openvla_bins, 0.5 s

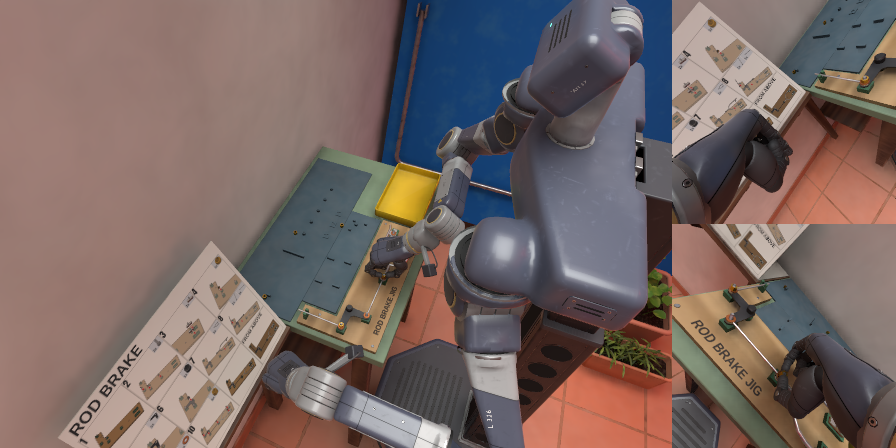R 120 134 1169, -3 64 77, -99 -10 5, 0, tips 18 35 106, 19 56 108, 7 44 69, -10 41 62, -22 41 56. L -86 333 950, 1 65 76, 66 57 -49, 0, tips 21 -44 80, 18 -47 124, 6 -44 74, -10 -40 66, -22 -39 60. Base. Camera 1005, 0 -65 -76

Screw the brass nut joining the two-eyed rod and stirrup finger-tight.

128 128 128 128 128 128 14 125 122 129 128 135 130 128 128 128 128 128 128 128 128 128 128 128 128 128 128 128 0 128 128 128 128 128 128 128 128 128 128 128 128 128 128 128 128 128 128
